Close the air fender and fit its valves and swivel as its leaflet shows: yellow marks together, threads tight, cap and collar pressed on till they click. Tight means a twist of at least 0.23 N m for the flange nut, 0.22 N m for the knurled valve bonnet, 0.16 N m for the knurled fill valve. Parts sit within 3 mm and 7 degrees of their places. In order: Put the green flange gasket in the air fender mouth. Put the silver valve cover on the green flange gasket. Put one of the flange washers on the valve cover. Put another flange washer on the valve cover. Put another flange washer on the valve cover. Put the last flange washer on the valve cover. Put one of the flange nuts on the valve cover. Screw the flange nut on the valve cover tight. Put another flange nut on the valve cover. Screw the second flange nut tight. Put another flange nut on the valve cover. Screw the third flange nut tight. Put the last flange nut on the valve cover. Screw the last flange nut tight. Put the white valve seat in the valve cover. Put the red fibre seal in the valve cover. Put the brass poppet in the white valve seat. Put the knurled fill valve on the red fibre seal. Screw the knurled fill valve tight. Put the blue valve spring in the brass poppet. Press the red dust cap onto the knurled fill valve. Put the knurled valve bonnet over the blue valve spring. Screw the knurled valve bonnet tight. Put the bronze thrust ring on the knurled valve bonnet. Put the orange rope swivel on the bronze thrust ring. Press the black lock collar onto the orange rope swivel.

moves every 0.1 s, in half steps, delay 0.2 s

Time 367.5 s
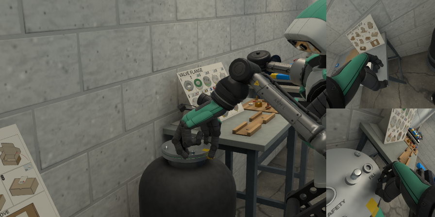C515 R539633617500600500529500596004t518533606i518561608m507544564r490541557l479541552e594558642 L520583464501600501599499483044t515483625i524424625m506423625r490460566l478461560e597579410

R502500502500612500500
R500500502500612500500
R502500502500612500500
R502500502500612502500e518518522
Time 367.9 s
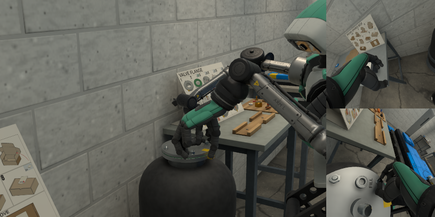C515 R539633617501600501589499545005t518532606i518560608m507545563r490542556l478542551e587556635 L520583464501600501599499483044t515483625i524424625m506423625r490460566l478461560e597579410

R502502502500614502500
R502502502500614502500
R502502502500612502500
R504502503500612502500
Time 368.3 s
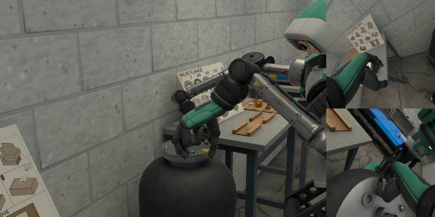C515 R539633616501600501594499467005t517532607i518560608m507545563r490542556l478542551e590560638 L519583464501600501599499483044t515483625i524424625m506423625r490460566l478461560e597579410

R504502503500614502500
R504502503500614502500
R504502503500612502500
R504502503502612502500
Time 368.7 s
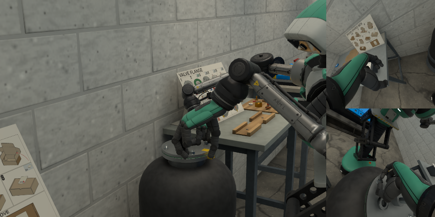C515 R539633617501600500542500409005t516533606i518560608m507545563r490542556l478542551e603562648 L520583464501600501599499483044t515483625i524424625m506423625r490460566l478461560e597579410

R504500503502610502500
R504500501499578504500t503507497i501495498r500501499
R502500500497534504500
hold
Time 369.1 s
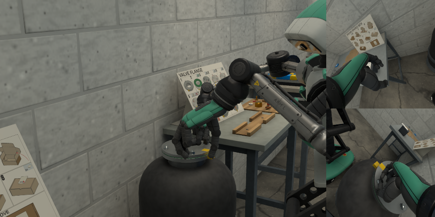C515 R539633617502600500464501407005t516533606i518561608m507545563r490542556l478542551e621560656 L520583464501600501599499483044t515483625i524424625m506423625r490460566l478461560e597579410

hold
R502500498502494502500t501506498i500496498
R502500498502486502500t500502499i500498499
R502498500500468500500t500499500i500501500
